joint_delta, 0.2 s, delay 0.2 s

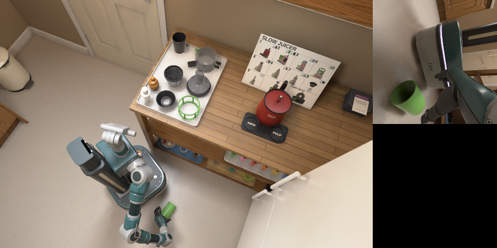R joints -60 31 22 75 118 -78 167, 13 -351 140, 58 27 -77, -27 95 13, 96, tips 15 -10 124, 21 103 125, 3 104 125, -12 105 122, -28 101 104. Torso joints 206. Base. Camera 67 -555 2151, 24 31 -92, 79 -62 0

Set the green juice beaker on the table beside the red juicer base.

R492500505510501501504500i500502500m500500500r500500500l499502499 T480
